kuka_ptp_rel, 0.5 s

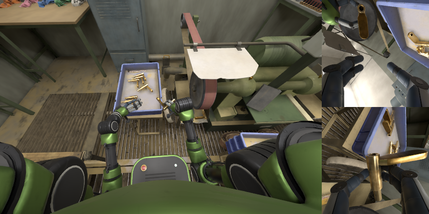R joints -13 -3 125 -1 -108 -26, 521 -83 619, 67 43 -60, 42 45 79, 21, tips 0 -20 145, 12 17 146, -12 18 146. L joints 6 -20 133 19 -51 -87, 510 124 710, 67 -73 -10, 58 61 -54, 51, tips 0 35 145, 12 -34 147, -12 -34 147. Torso joints 292. Base. Head -4 58. Camera 101 -5 1284, 53 -4 -85, -7 -100 0

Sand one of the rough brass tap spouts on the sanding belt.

R: PTP_REL {A1 1.07, A2 -3.56, A3 2.12, A4 2.94, A5 0.72, A6 8.57}
R: GRIP(5.8)
L: PTP_REL {A1 -1.55, A2 -0.34, A3 0.08, A4 0.89, A5 0.70, A6 -2.93}
L: GRIP(51.6)
